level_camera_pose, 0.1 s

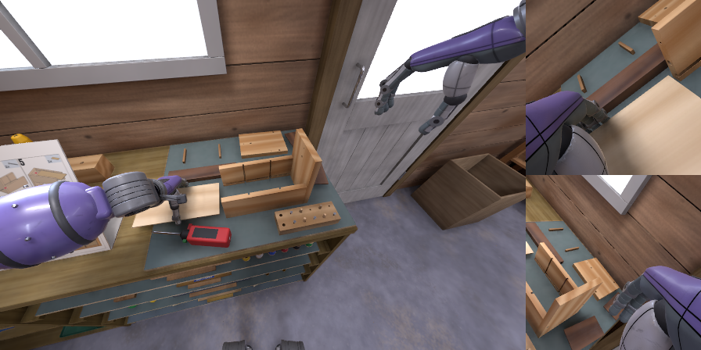R 248 165 282, 0 100 0, -57 0 82, 62, tips 15 8 124, 21 85 126, 4 85 125, -12 86 122. L -252 467 293, -2 100 0, 15 0 -99, 96, tips 15 21 118, 21 -110 121, 4 -107 125, -13 -109 121. Base. Head 0 49. Camera 501, 0 75 66, 100 0 0
R562541321500600500443500582062t500500500i500500500m500500500r500500500 L437617323498600500515500401096t500500500i500500500m500500500r500500500 B500500500 E500500

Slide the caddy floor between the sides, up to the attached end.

R562541321500600500443500582063 L437617323498600499515500401096t498495501i500504501m500507501r500502501 E499499
